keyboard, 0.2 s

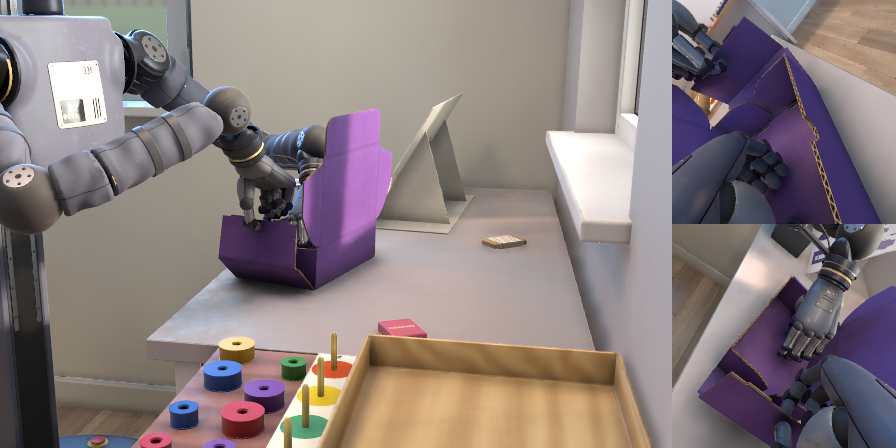R -120 335 1320, 3 99 -14, 46 11 88, 0, tips 18 36 106, 20 53 109, 7 45 63, -10 43 56, -22 41 51. L -45 419 1481, 18 98 -7, 28 2 96, 39, tips 13 -24 123, 19 -81 124, 4 -74 125, -13 -76 122, -27 -78 109. Base. Camera 436, 0 24 97, 100 0 0

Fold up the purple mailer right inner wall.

R> z9 thumb 0 -8 1 index -2 10 -1 middle 0 -1 5 ring 0 -2 3 little 1 -2 2 L> x2
